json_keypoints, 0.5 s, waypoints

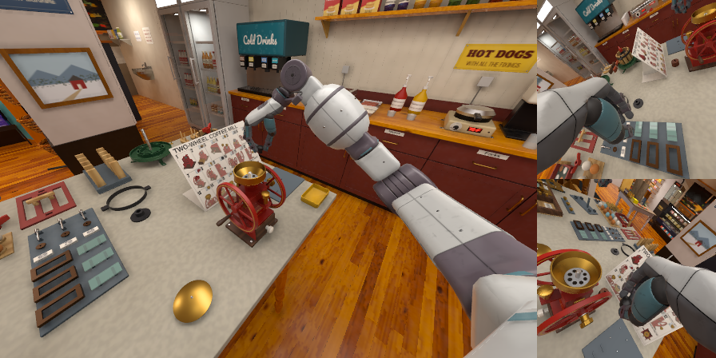R 778 -229 296, 1 -1 -100, 44 90 0, 15, tips 21 38 153, 34 74 154, 9 74 154. L 662 424 338, 0 0 -100, -85 53 0, 13, tips 22 -41 154, 34 -75 155, 9 -75 155. Base. Head -22 37. Camera 211 -33 600, 74 -30 -61, -38 -93 0
{"right": {"points": [776.8, -227.5, 415.8, 770.4, -244.6, 295.9, 785.8, -212.9, 295.7], "thumb": [21.3, 38.2, 152.7], "index": [33.6, 74.1, 154.4], "middle": [8.6, 73.7, 154.1]}, "left": {"points": [661.7, 423.8, 458.3, 648.1, 433.0, 338.3, 676.5, 415.4, 338.4], "thumb": [21.6, -41.0, 153.6], "index": [33.7, -74.8, 154.7], "middle": [9.2, -74.8, 154.9]}, "base": [0.0, 0.0, 0.000], "head": [-0.385, 0.650]}

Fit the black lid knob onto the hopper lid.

{"right": {"points": [689.4, -132.2, 464.1, 686.1, -142.0, 344.1, 693.8, -123.1, 344.1], "thumb": [24.4, 66.1, 143.0], "index": [31.6, 60.1, 149.4], "middle": [7.8, 60.7, 148.3]}, "left": {"points": [661.7, 423.7, 458.3, 648.2, 433.0, 338.3, 676.5, 415.4, 338.4], "thumb": [21.7, -41.1, 153.6], "index": [33.8, -74.8, 154.7], "middle": [8.4, -75.0, 154.8]}, "base": [0.0, -0.1, 0.000]}
